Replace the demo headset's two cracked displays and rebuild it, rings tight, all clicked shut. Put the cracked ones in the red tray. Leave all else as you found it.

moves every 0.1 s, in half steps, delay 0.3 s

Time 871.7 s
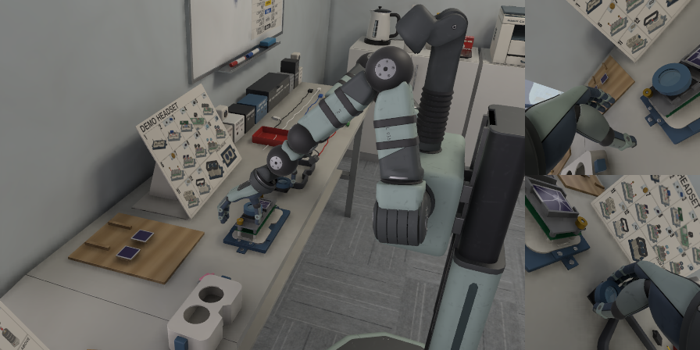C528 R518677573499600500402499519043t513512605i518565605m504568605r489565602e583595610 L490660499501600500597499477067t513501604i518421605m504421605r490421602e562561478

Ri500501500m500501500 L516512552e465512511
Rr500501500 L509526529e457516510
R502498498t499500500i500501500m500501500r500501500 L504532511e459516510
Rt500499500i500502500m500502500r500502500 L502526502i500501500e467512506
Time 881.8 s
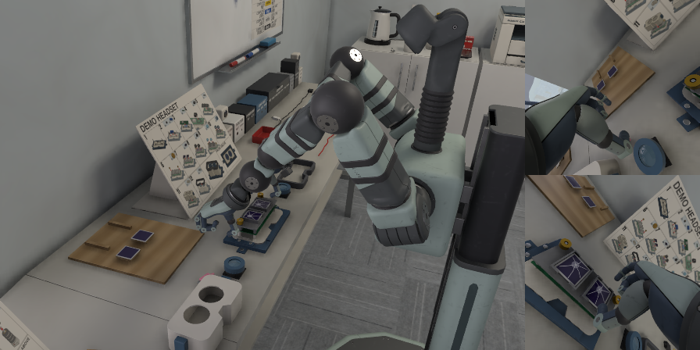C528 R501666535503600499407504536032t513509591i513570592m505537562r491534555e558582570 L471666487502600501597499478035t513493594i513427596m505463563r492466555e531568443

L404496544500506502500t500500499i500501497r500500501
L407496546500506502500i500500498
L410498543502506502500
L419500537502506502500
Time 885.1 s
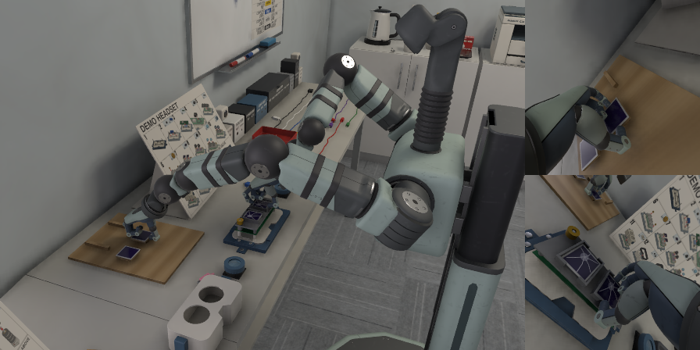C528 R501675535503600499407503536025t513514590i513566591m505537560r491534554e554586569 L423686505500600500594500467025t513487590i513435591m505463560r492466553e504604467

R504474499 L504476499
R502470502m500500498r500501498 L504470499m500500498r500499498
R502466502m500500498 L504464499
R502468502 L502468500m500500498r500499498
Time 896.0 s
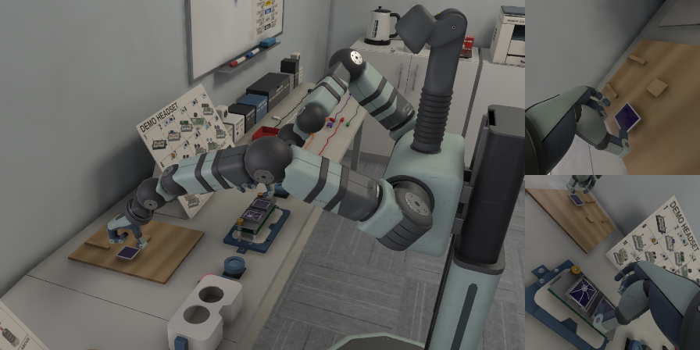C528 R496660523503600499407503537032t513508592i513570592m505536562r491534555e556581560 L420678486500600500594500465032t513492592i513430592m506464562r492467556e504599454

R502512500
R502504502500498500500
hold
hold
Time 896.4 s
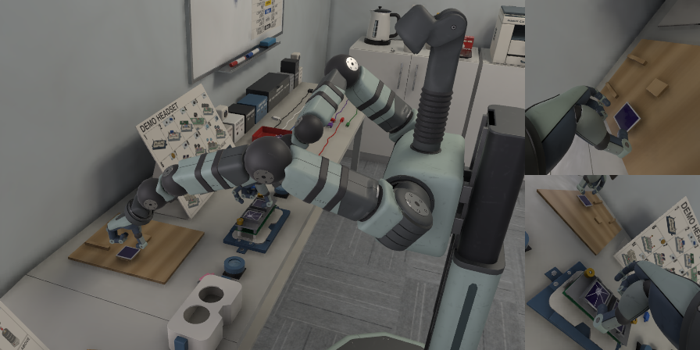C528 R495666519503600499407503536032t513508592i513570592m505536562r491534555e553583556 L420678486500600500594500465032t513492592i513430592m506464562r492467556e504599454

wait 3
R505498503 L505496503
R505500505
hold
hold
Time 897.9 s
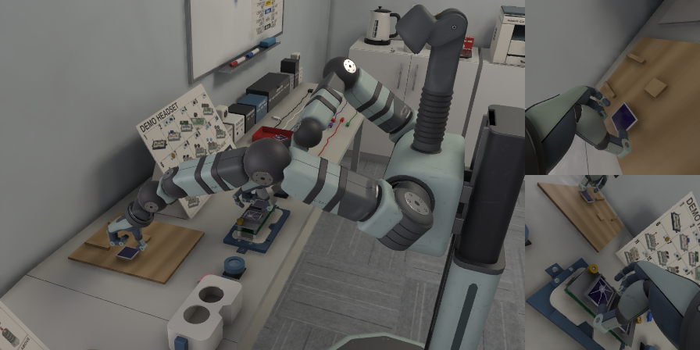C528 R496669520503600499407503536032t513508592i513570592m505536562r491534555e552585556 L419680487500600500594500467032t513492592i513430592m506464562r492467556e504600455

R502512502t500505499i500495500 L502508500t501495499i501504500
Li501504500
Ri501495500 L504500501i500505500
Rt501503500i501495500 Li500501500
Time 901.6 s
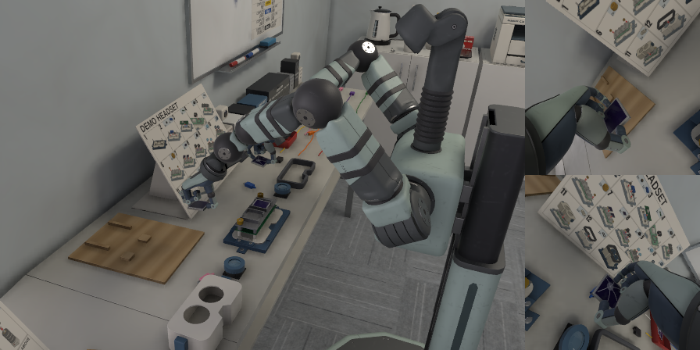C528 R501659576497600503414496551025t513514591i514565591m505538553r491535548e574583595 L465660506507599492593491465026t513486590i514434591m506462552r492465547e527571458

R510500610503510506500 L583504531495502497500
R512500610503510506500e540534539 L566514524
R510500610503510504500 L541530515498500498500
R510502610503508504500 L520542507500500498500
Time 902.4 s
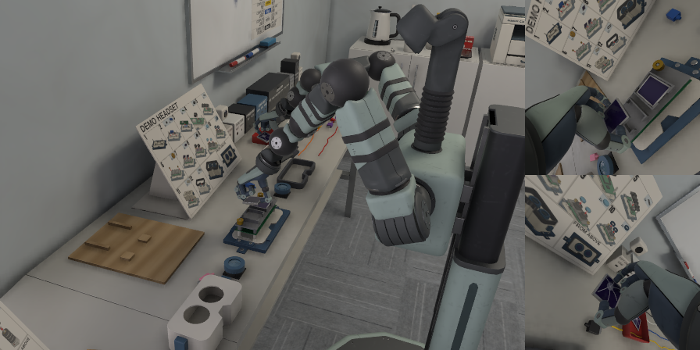C528 R505660625493599507422490562025t513514591i514565591m505538553r491535548e593594614 L496665519511598486592485464026t513486590i514434591m506462552r492465547e538566470

R510500610503510506500
R510502608503510506500
R512512597503508504500 Lt501496500r500499500
R509524580503506504500
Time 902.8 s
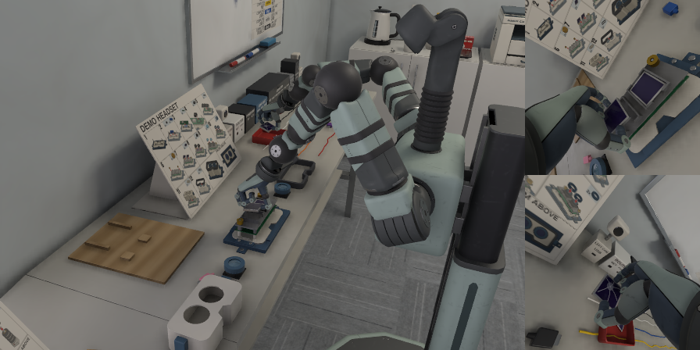C528 R507660650491599510427487567025t513514591i514565591m505538553r491535548e597599617 L496669519511598487592485464026t513486590i514434591m506462552r492465547e536567472

R506536556503504504500
R504544532502504502500e485536509
R505540513
R503528504
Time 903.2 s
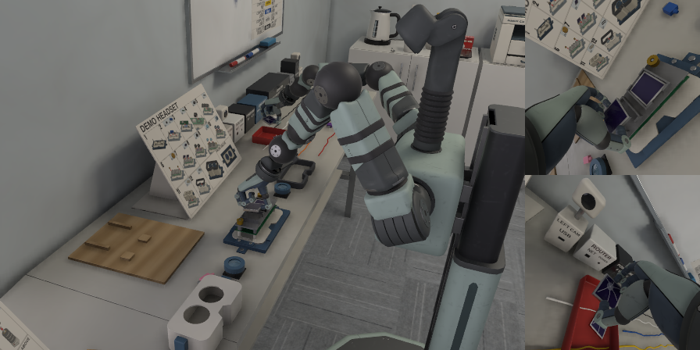C528 R509663669489599511431484570025t513514591i514565591m505538553r491535548e594604618 L496669519511598487592484464026t513487591i514434591m506462552r492464547e536567471

R502512498
hold
hold
hold
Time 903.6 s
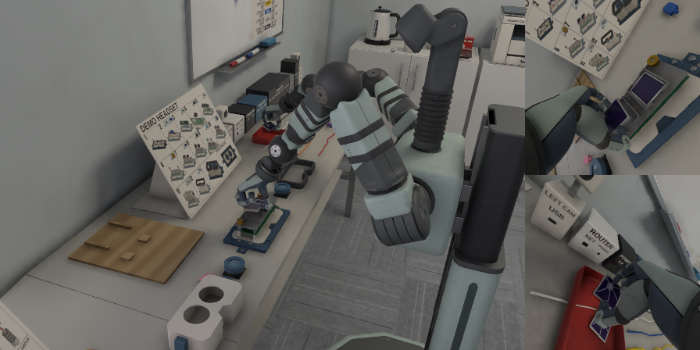C528 R510672676488599512432483572025t513514591i514565591m505538553r491535548e592609620 L496669519511598487592484464026t514487591i514435591m506462552r492464547e536567471

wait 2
R501496494 L499500496
R499496494
L499500496
hold
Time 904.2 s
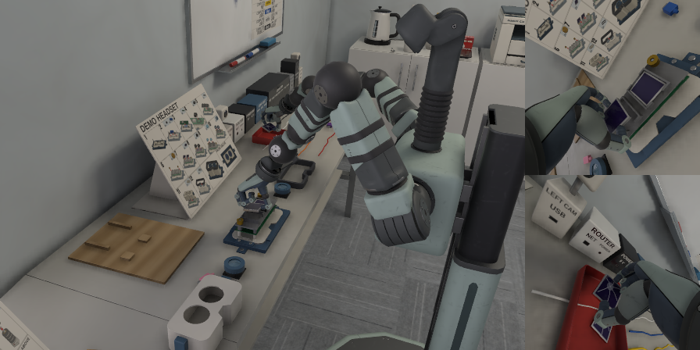C528 R510673676488599512432483572025t513514591i514565591m505538553r491535548e592609620 L496669519511598487592484464026t514487591i514435591m506462552r492464547e536567472

hold
R502510500 L501506496500502498500
R502522500 L501512496498502498500
R500536500 L501516496498500498500
R500542500 L502512500
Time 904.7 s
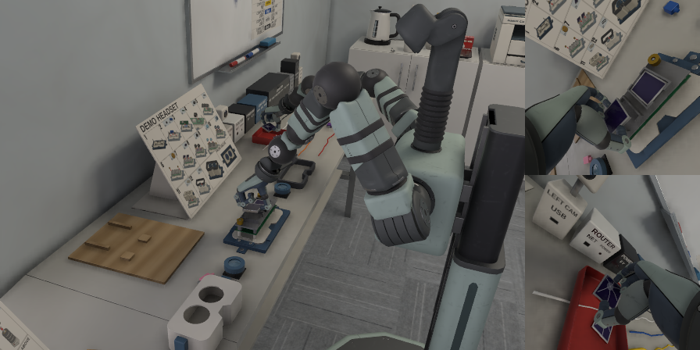C528 R509672675488599512432483572025t513514591i514565591m505538553r491535548e592609620 L496669519511598487592484464026t514487591i514435591m506462552r492464547e536567471

R502536498 L502508502
R502526498 L503502506504500499500
R504520497 L505502503513498495500
R502514498t499503499i500496499r500501499 L502504500523496492500
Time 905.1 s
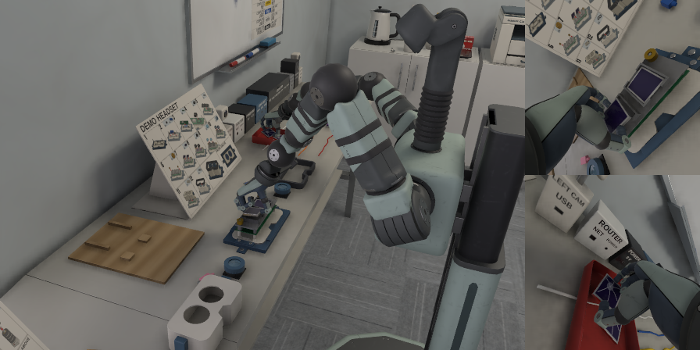C528 R509680676488599512432483572025t513514591i514565591m505538553r491535548e591613620 L496672519513598485592483464026t514487591i514435591m506462552r492464547e535569473

R501508496t500501500i500499500r500500499 L498506498524496496500
Rt500499500i500501500r500499500 L494506499519498503500
Rr500499501 L498506498511500514500
R502500500t500498500i500501500r500500501 L500506498506502523500
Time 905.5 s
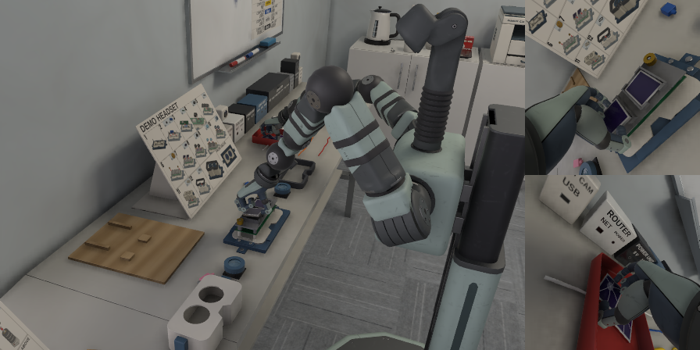C528 R509685676488599512432483572025t513514591i514565591m505538553r491536548e590615620 L497673520516599494592483464026t514487591i513435591m506462552r492464547e532569469

L502506498502502522500
Rt500496501i500503500 L503506495501500514500
Rt500496502i500504501m500500501r500500501 L503504495499500506500
Rm500499505r500499504
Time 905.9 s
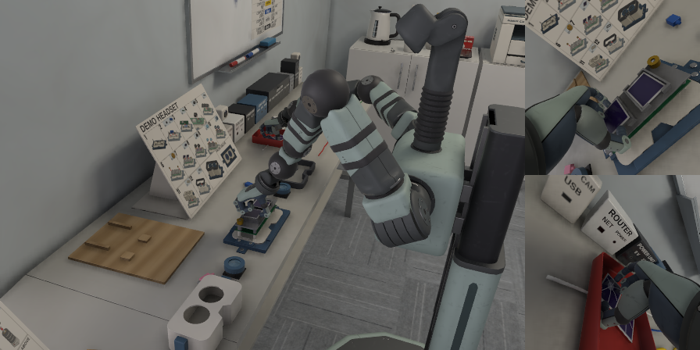C528 R509685676488599512432483572027t513512591i513567591m505538553r491535548e590615620 L495675520507600504593495463026t514487591i514435591m506462552r492464547e531570468

Rt500498501m500500505
Rm500499504r500499503
R502496498m500500502 Lt500496499i500503499
R502480498t500498500 L500500498t500499500i500501500
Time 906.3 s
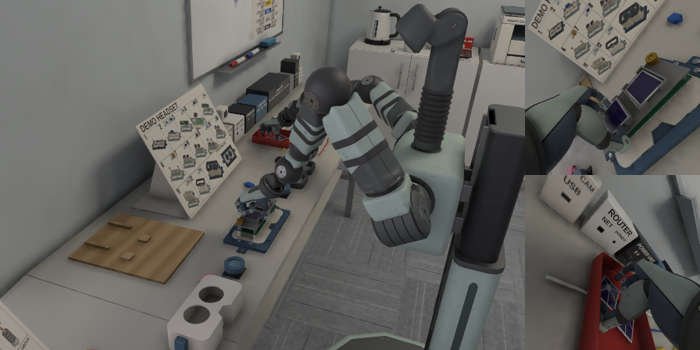C528 R509685676488599512432483572032t513509592i513570592m505537555r491535549e590615620 L496676520501600503593500463026t514487591i514435591m506462552r492464547e532570471

R502458498 Lt500501500i501500500
R502432498t500499500i499500500m500500501r500500501 Lt499501500i500499500
R501414496t500501500m500500502r500500502 Lt500501500
R502408487500498500500t500501500m500500503r500500502 L502496498t500501500i500499500
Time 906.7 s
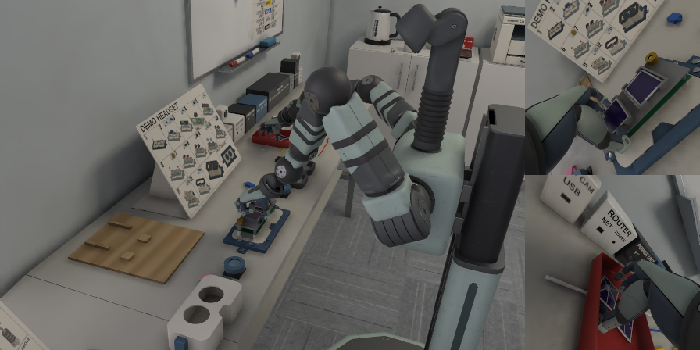C528 R509684676488599512432483572033t513508592i513571592m505537559r491534552e590614620 L496676520501600503593500463026t514487591i513434591m506462552r492464547e532570472

R503414475500496500500t500499501i500501502r500500502 L502494498t500504501i500497500
R506434444500490498500t500495505i500505506 L502484498
R508458413497484496500t500492509i500508510e536478499 L502472498t499502501i499498501m500501503r500501503
R509480393497482494500t501490510i500510510 L501458496t499500500m500502506r500502505
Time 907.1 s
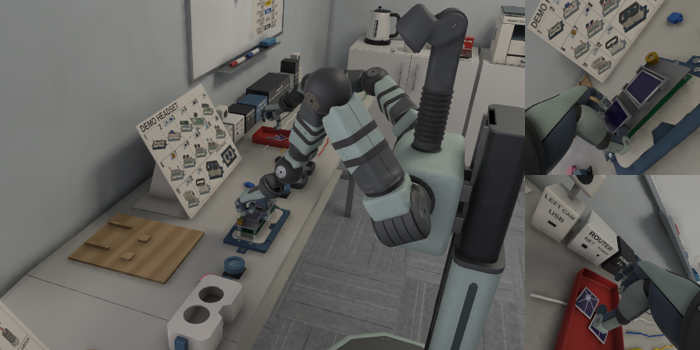C528 R509668675488598512432483571033t513508592i512571592m505537561r491534554e592607619 L495676520501600503593500463029t514489591i513433591m506462552r492464547e532570471

R509492386497480494500t501491507i500509506 L501448494500498500500m500502506r500502506
R509498384497480494500t501491502i501508501 L498440480500496500500m500500506
R511500386497480494500t500494499 L493438461498496500500t500502501i500498502r500501503
R511500384497480494500t499496499 L485460430498492500500t500505506i500494506m500500503r500500502
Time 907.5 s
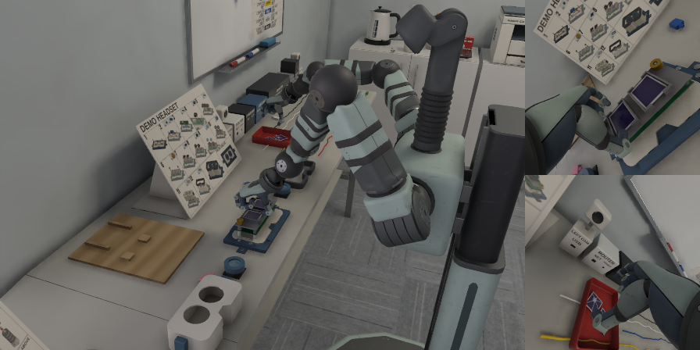C528 R510659662488599510426485566044t513501600i512579601m505537562r491534555e600601618 L495672520501600503593500463033t513492592i513430592m506462554r492464549e535567468

R511498384497478494500 L479486406498488500500t500508510i500491510
R509498384497478494500e497490494 L474500395498488500500t501510510i500490510e492504424
R509500386497480494500 L474502395498488500500t501509507i500491506e492508422
R509502386497480494500 L477508400498488500500t501510502i501492501e495512428
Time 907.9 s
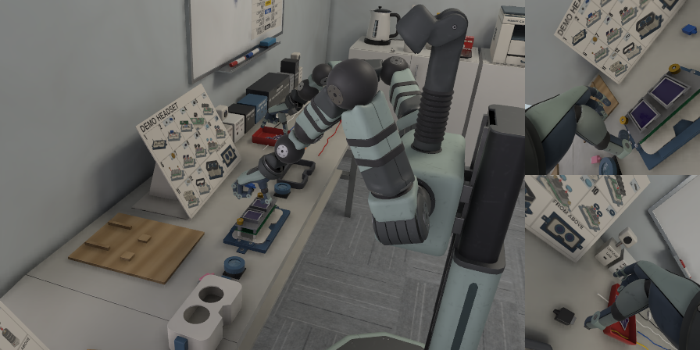C528 R513659635491599507416489553059t513491603i513587604m505537562r491534555e605598618 L494659512501600502594500466036t513494594i512427595m506463561r492466555e541562456

R509498386497480494500 L479514410496488501500t499506499e495514440
R511498386497480494500 L485530432496492501500t499504499
R512500388497480494500 L490544455498496502500
R510502392497480494500 L494552479
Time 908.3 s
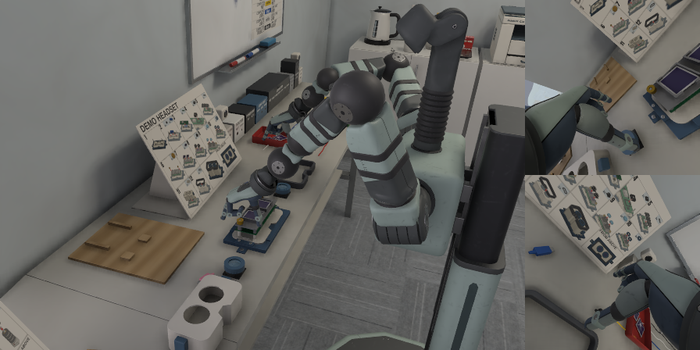C528 R514659611494600504408493540060t513490603i513587604m505537562r491534555e604595616 L488660490500600501597500475055t514507604i512413604m506464562r492466555e540563440

R510506399497482494500 L499552492500498500500
R509522417497486496500 L502540498
R507540440497488496500 L502526500
R504552469 L502512502
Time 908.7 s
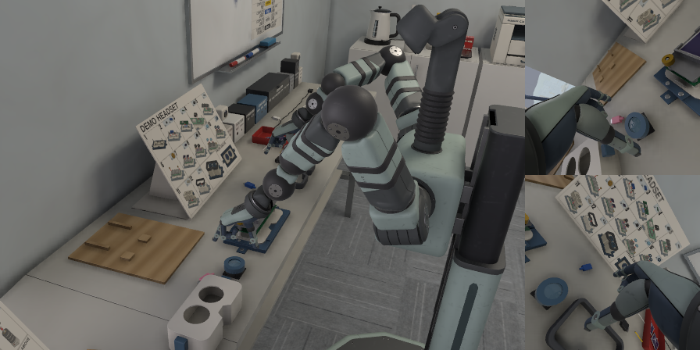C528 R516659590497600502404497528060t513490603i513587604m505537562r491534555e598589611 L486667480500600500598500479060t513511603i513411604m506464562r492466555e535568435

R502554487
R504544497e477526510
R502528498
R502514500
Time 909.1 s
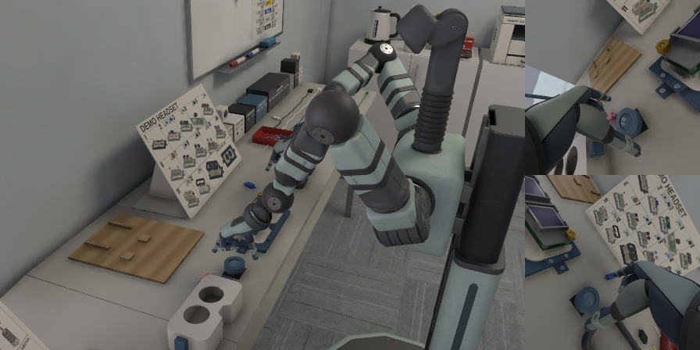C528 R517665574500600500402500518060t513490603i513587604m505537562r491534555e590587608 L486675479500600500598500480060t513511603i513411604m506464562r492466555e529570437

hold
hold
hold
hold
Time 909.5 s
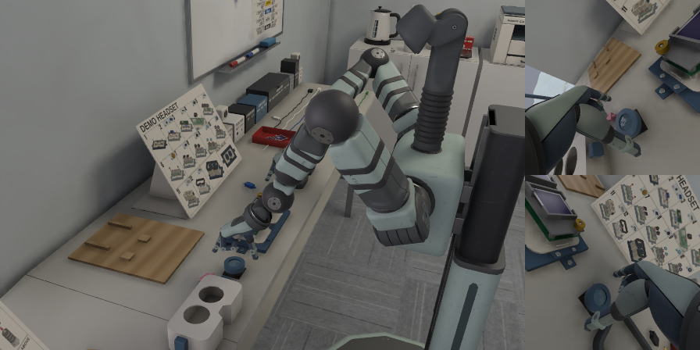C528 R518674573500600500402500518060t513490603i513587604m505537562r491534555e586591609 L486675479500600500598500480060t513511603i513411604m506464562r492466555e529570438

hold
R500500502
hold
L502498502
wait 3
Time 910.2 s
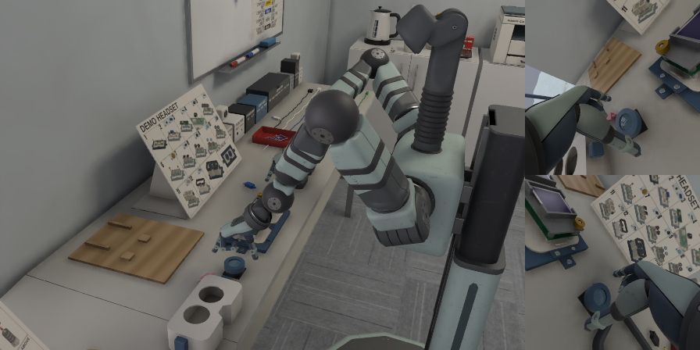C528 R518674574500600500402500518060t513490603i513587604m505537562r491534555e586591609 L486675479500600500598500480060t513511603i513411604m506464562r492466555e529570438

hold
Li501500500m499499507r500501503
Li502500500m498492524r500503516
Li504500500m498470538r498484539
Lm498450533r497456543
Lm500462518r498444527
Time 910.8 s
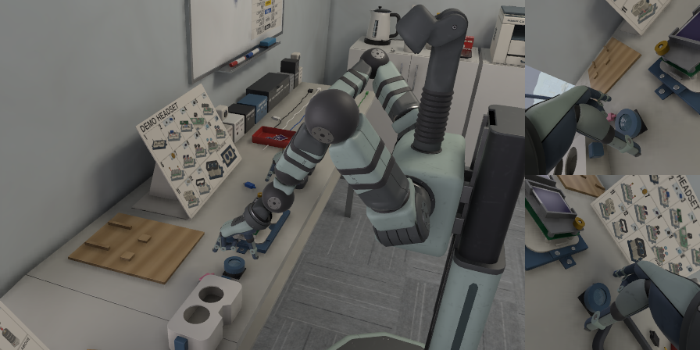C528 R518674574500600500402500518060t513490603i513588604m505537562r491534555e586591609 L486675480500600500598500480060t513511603i513411604m505464564r492466556e529570438

Lm501477503
Lm500490499r501482498
Lr500494498
hold
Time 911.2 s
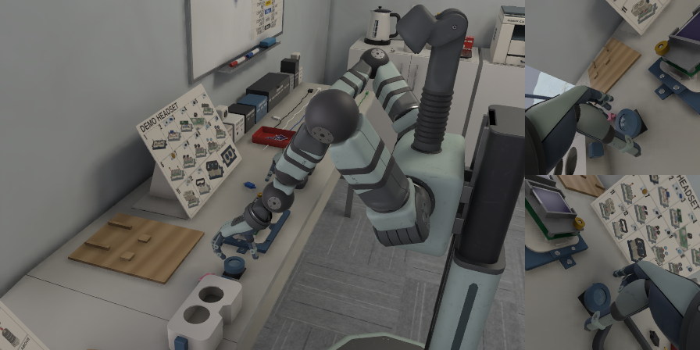C528 R518674574500600500402500518060t513490603i513588604m505537562r491534555e586591609 L486675480500600500598500480080t513511603i517415605m503421606r489429604e529570438

Rm500500502
Ri502502500m499501515r500499508
Ri503502500m498517534r499506530
Ri504501500m499538538r498528544
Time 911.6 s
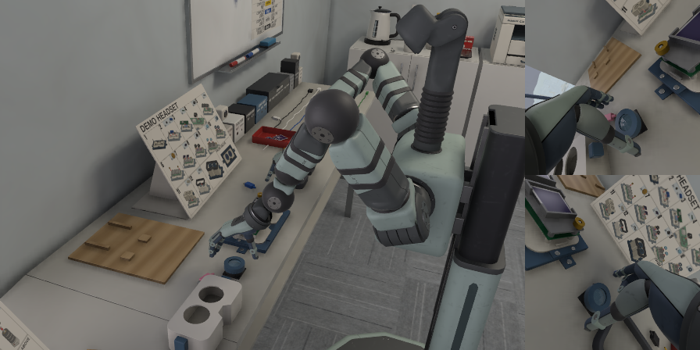C528 R518674574500600500402500518060t513490603i513588604m505537562r491534555e586591609 L486675480500600500598500480080t513510603i517415605m503411605r489410602e529570438

Rm499546526r498550536
Rm500536509r499545516
Rm500519500r501526502
Rm500508499r500513498
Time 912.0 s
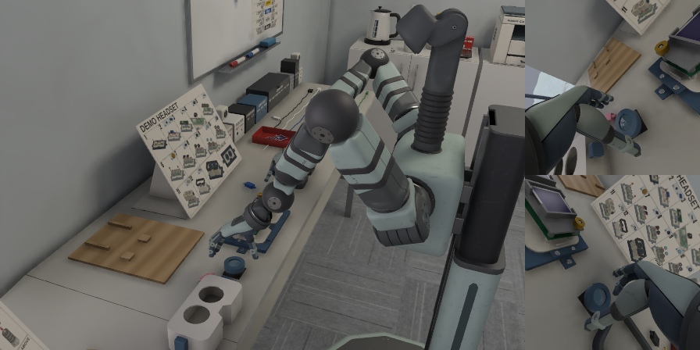C528 R518674574500600500402500518064t513490603i515589604m504544589r491534577e586591609 L486675480500600500598500480080t513511603i517415605m503411605r489410602e529570438

Rr500507499
hold
R502502500t500508501i500497501m500497500r500497500 L502504498t500497501i500501500m500504500r500504500
R504512499t500510501i500494501m500493500r500492500 L502514498t500494501i500504500m500507500r500507500
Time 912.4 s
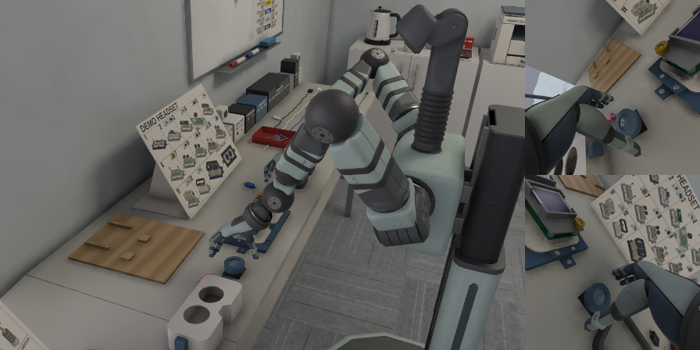C528 R518674574500600500402500518081t513490603i518589604m503589605r490586603e586591609 L486675480500600500598500480080t513511603i517415605m503411605r489410602e529570438

R504520499i500491501m500490500r500490500 L502522498500498500500t500491501i500507499m500510500r500510500
R502524500t500506500i500495500m500495500r500496500 L500524498i501505498m500506500r500506500
R500522500i500496500m500495500r500496500 L500522498t500495500i501503498m500505500r500506500
R502516498t500503500i500501500m500499500r500497500 L502518500t500496500i500499499m500503500
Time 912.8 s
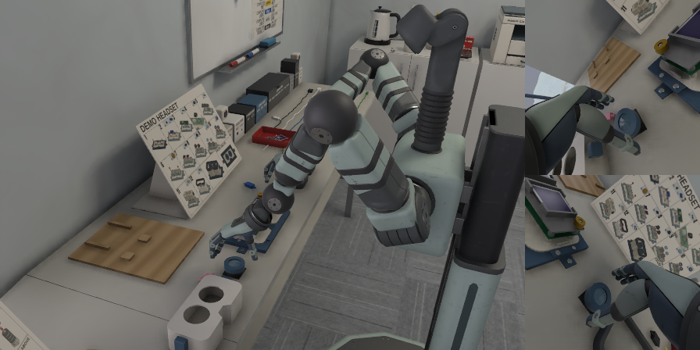C528 R518675574500600500402500518077t513496604i517585605m503586605r490585603e586592609 L486677479500600500598500480078t513508604i517419607m503415605r489414602e528571438

R502510498t500507501i500497501m500498500r500494500 L502512500t500495500i500502500m500505500r500505500
R502506500t500503500i501500500r500500499 L502506500t500495500i500506500m500505500r500506500
R502504500t500505500i500497500m500496500r500498500 L502504500t500495500i500506500m500505500r500505500
Rt500504500m500495500r500496500 Lt500495500i500506500m500505500r500505500
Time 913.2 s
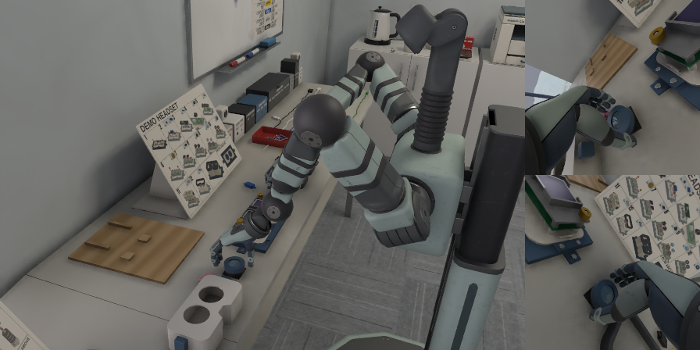C528 R518680574500600500402500518065t513502604i517579606m503579605r490578602e583594610 L486682479500600499598500481064t513500605i518424605m503422605r489423602e525573441

Rt500504500i500497500m500495500r500495500 L502500500502500500500t500495500i500506500m500505500r500505500
Rt500504500i500497500m500495500r500495500 Lt500496500i500505500m500505500r500505500
Rt500504500m500495500r500495500 Lt500496500i500505500m500505500r500505500
Rt500504500i500497500m500495500r500495500 Lt500499500i500500501m501500500r500505500
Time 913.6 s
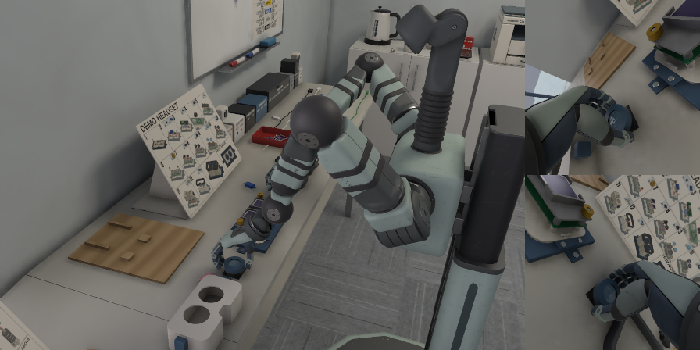C528 R518681574500600500402500518056t513508604i518577606m504576605r490575602e583594610 L486683479500600499598500481052t513494605i518430605m503428605r489429602e524574441

Rt500499500m500500499r500495500 Lt500493500i500502500m500501500
Ri500497500m500501500r500495500 Lt500487499i500506500m500502500
Ri500497500r500495500 Lt500483498i500509498m500504499
Rr500495500 Lm500505499r500502500
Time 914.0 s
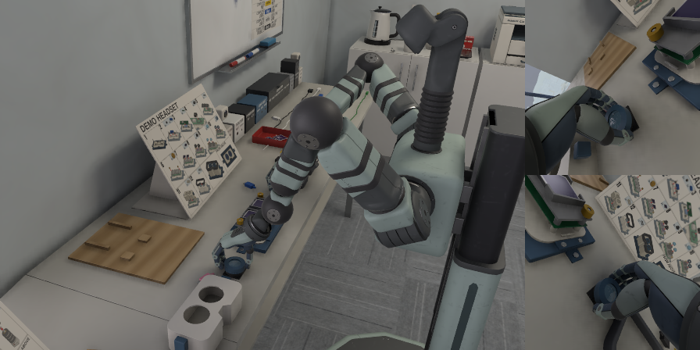C528 R518681574500600500402500518049t513511605i518574606m504571606r490568602e583594610 L486683479500600500598500481046t513492605i518434605m503432605r489435602e524574441

R502494500i500497500r499500500 L502494498t501483498i499510499m500507499
R502484500i500497500r500501500 L502484498i499510499r500503500
R502472500i500496500 L502472498
R502460500i500495500 L502460500
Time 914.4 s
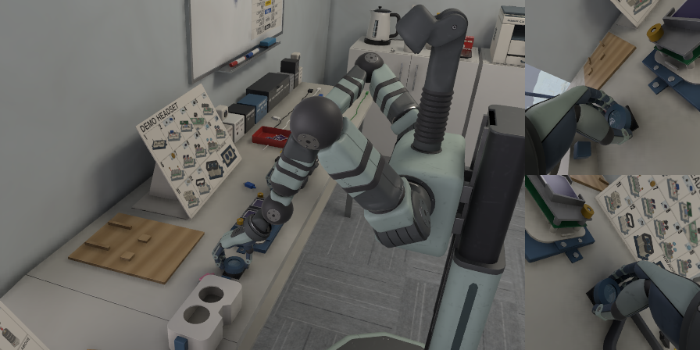C528 R518681574500600500402500518050t513509605i518570606m503572605r490563602e583594610 L486683479500600500598500481044t513490605i518434605m503432605r489436602e524574441

R502456498t500505500i500499500m500499500r500501500 L504458499
R502466498t500511499i500496499m500497499 L504466497498500500500
R502480500t501517498i500493499m500495499r500500499 L502478498
R500490500i500491499r500498499
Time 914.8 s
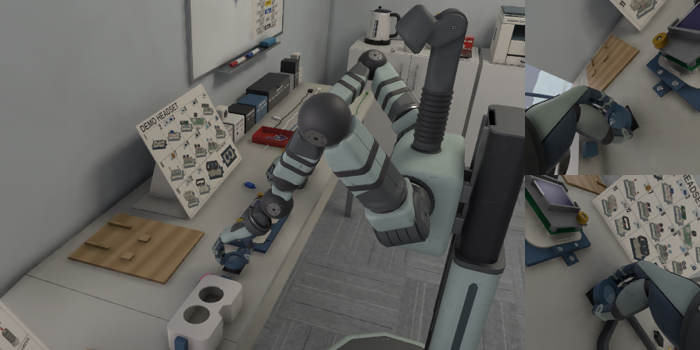C528 R518676574500600500402500518049t513509605i518567606m503572605r489564602e586592609 L486678479500600500598500481044t513490605i517435605m503433605r489438602e528571438

R500496500t501516498i499489499m500495500r500497500
Rm500494500
hold
Rm500495499r501497499 L502498500t499483497r501503499
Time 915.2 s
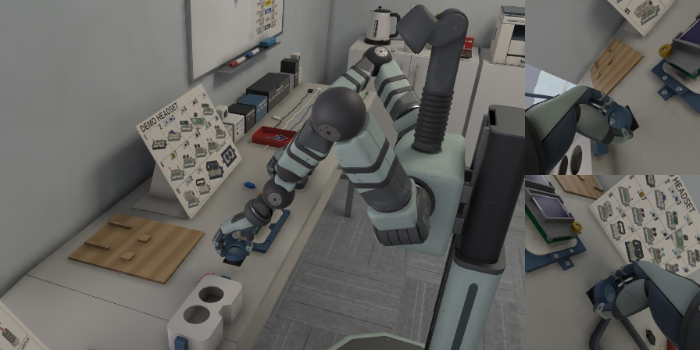C528 R518671574500600500402500518045t513512604i518568606m503570605r489565602e588589608 L486673479500600500598500481044t514490605i517435605m503433605r489438602e532569437

hold
L502496500
L502482500
L502466500
